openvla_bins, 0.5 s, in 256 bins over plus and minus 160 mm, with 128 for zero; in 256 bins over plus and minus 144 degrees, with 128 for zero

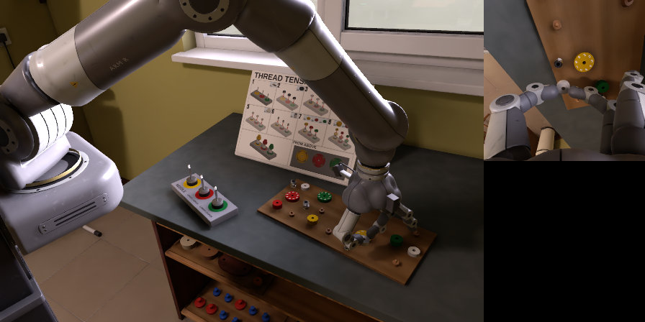R 274 173 807, 10 85 52, 88 -32 36, 16, tips 0 -22 158, 30 111 168, 0 17 160, -30 112 166. Camera 1406, -9 -85 -51

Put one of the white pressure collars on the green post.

36 91 167 128 126 127 1 128 130 128 128 128 128 128 128 128 128 126 130
